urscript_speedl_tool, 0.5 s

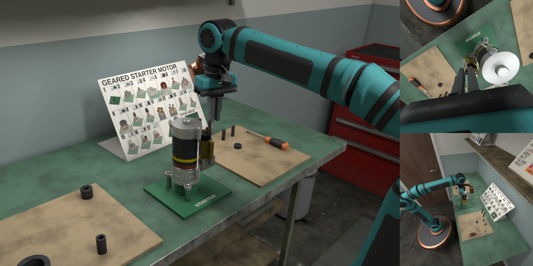R 54 402 942, 0 100 0, -88 0 -47, 8. Base. Camera 654, 2 44 90, 100 -4 0

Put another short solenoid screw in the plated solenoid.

speedl(in_tool([0.000, -0.002, 0.024, 0.00, 0.00, 0.00]), a=5)
rq_move(255)
set_base([0.000, 0.000, 0.000])
